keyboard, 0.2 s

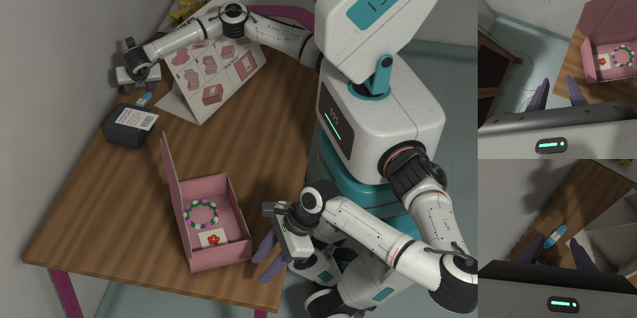R -315 1159 1496, -12 83 55, 98 1 20, 67. L 51 1101 765, -42 91 -3, -26 -9 96, 43. Base. Camera 1247, 0 70 71, 100 0 0

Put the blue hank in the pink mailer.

R> a3 f13 w6 e1
